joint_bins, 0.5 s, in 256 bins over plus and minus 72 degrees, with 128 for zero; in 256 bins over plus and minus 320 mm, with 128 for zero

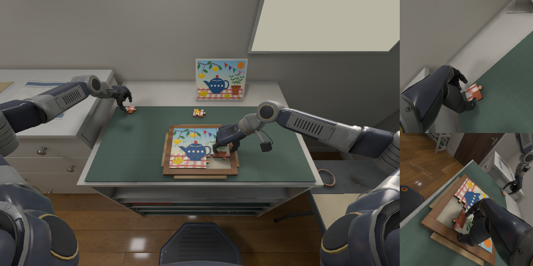R joints 49 77 -104 93 109 -53 -60, 424 -97 44, -1 3 -100, -4 100 3, 32, tips 15 14 124, 15 78 125, 7 43 68, -10 41 61, -22 40 55. L joints 44 85 -111 49 107 -33 -10, 682 356 49, 2 -1 -100, -99 16 -3, 32, tips 15 -14 125, 15 -79 125, 6 -43 74, -10 -40 66, -22 -39 59. Torso joints 613. Base. Head 0 54. Camera 108 0 605, 59 0 -81, 0 -100 0

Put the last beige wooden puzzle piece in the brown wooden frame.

125 134 130 129 123 137 153 85 128 128 128 128 128 128 128 128 130 128 128 129 128 128 129 128 128 128 128 128 128 128 85 128 128 128 128 128 128 128 128 128 128 128 128 128 128 128 128 128 128 128 128 128
